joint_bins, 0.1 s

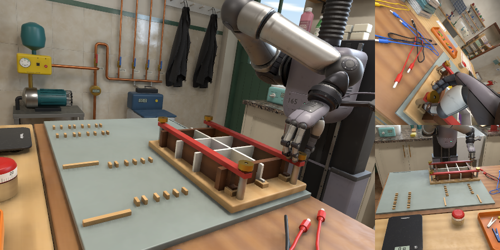R joints 118 -5 77 119 78 86 -52, 319 151 97, -1 -1 -100, 100 -7 -1, 30, tips 13 18 104, 20 60 105, 5 60 105, -8 34 55. Torso joints 755. Base. Camera 796 428 261, -54 -80 -25, -84 53 12

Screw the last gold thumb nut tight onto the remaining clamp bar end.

127 143 125 135 117 103 92 93 128 128 128 128 128 128 128 128 128 128 128 128 128 128 128 128
